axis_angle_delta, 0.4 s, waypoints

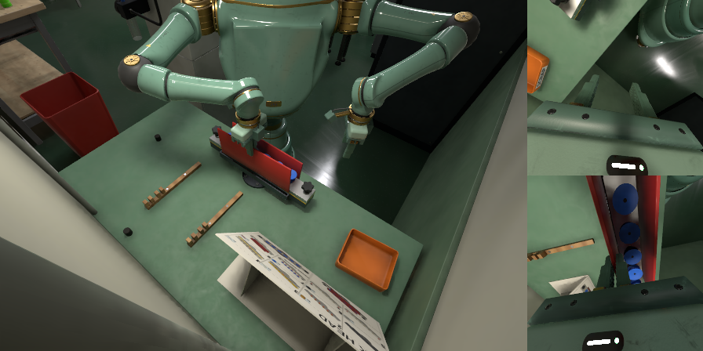R 398 -87 1020, 3 5 -100, -76 65 1, 6. L 400 217 1032, 0 0 -100, -99 17 0, 56. Base. Camera 954 -85 1657, -58 4 -81, 4 100 2

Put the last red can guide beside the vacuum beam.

right position: 0.0 -0.2 -0.5; gripper: 0.0
left position: 0.0 0.0 0.0
base: 0.0 0.0 0.0
